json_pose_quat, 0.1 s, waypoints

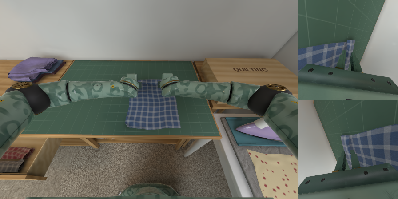R 656 -87 834, 78 0 -62, -62 0 -78, 16. L 652 83 833, 78 -1 -63, 63 -1 78, 16. Base. Head 0 52. Camera 177 0 1284, 62 0 -78, 0 -100 0
{"right": {"position": [0.656, -0.087, 0.834], "rotation": [0.306, -0.636, 0.638, -0.308], "gripper": 0.016}, "left": {"position": [0.652, 0.083, 0.833], "rotation": [0.308, 0.644, 0.631, 0.304], "gripper": 0.016}, "base": [0.000, 0.000, 0.000], "head": [0.002, 0.901]}

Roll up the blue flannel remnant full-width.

{"right": {"position": [0.656, -0.086, 0.843], "rotation": [0.280, -0.647, 0.652, -0.277], "gripper": 0.019}, "left": {"position": [0.652, 0.083, 0.841], "rotation": [0.280, 0.656, 0.644, 0.275], "gripper": 0.019}, "base": [0.000, 0.000, 0.001], "head": [0.002, 0.902]}
